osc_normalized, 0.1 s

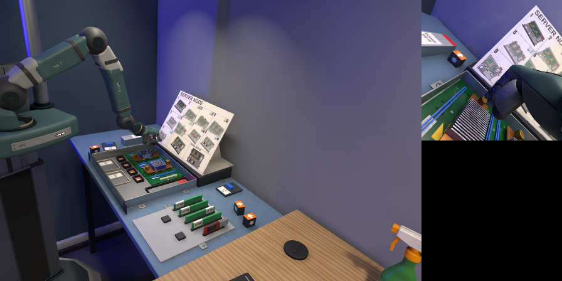R 206 556 912, 8 25 -96, 27 93 26, 0, tips 21 44 80, 18 46 124, 6 44 75. Base. Camera 1090 -450 1548, -45 80 -40, 85 52 9

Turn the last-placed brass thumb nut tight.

[-0.013, 0.016, -0.038, 0.000, 0.000, 0.000, 1.00, 0.000, 0.000, 0.000, 0.006, -0.001, 0.001, 0.000, 0.000, 0.000, 0.000, 0.000, 0.000]
